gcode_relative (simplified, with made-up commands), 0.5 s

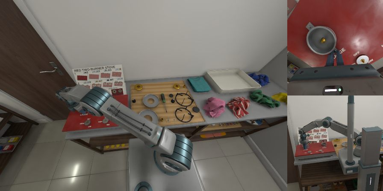R 411 585 91, 0 1 -100, -60 -80 0, 8. Base. Camera -1 144 758, 63 -6 -78, -9 -100 0

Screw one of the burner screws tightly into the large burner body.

G91 G1 X-1.0 Y-2.9 Z-0.5 A-0.1 B0.2 C30.3 S22.7
